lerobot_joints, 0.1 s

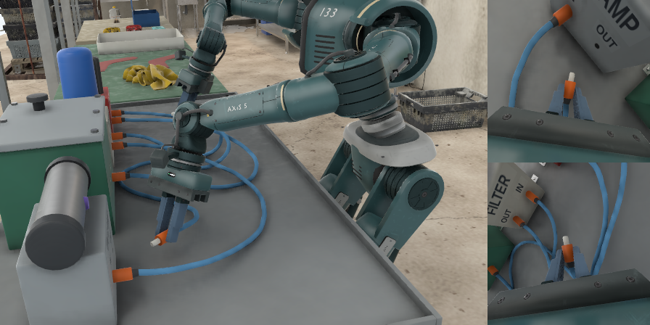R joints 102 52 -111 128 -117 76 -57, 433 -202 108, 42 -8 -91, -62 -76 -22, 18. L joints 89 55 -106 98 60 -71 89, 537 342 50, 35 25 -90, 60 -80 1, 18. Torso joints 377. Base. Camera 579 1172 518, -20 -90 -38, -97 24 -4
{"right_j1.pos": 102.4, "right_j2.pos": 51.9, "right_j3.pos": -111.4, "right_j4.pos": 128.5, "right_j5.pos": -117.1, "right_j6.pos": 75.9, "right_j7.pos": -56.9, "right_grip.pos": 16, "left_j1.pos": 89.4, "left_j2.pos": 55.1, "left_j3.pos": -106.3, "left_j4.pos": 98.2, "left_j5.pos": 60.5, "left_j6.pos": -70.7, "left_j7.pos": 89.2, "left_grip.pos": 16, "t1.pos": 376.6, "forward.pos": 0.0, "left.pos": 0.0, "turn_left.pos": 0.0}

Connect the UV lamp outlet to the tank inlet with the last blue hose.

{"right_j1.pos": 100.0, "right_j2.pos": 44.1, "right_j3.pos": -109.1, "right_j4.pos": 125.3, "right_j5.pos": -118.4, "right_j6.pos": 72.9, "right_j7.pos": -57.5, "right_grip.pos": 0, "left_j1.pos": 89.5, "left_j2.pos": 56.9, "left_j3.pos": -106.1, "left_j4.pos": 98.3, "left_j5.pos": 61.1, "left_j6.pos": -67.2, "left_j7.pos": 81.0, "left_grip.pos": 0, "t1.pos": 376.5, "forward.pos": 0.0, "left.pos": 0.0, "turn_left.pos": 0.0}
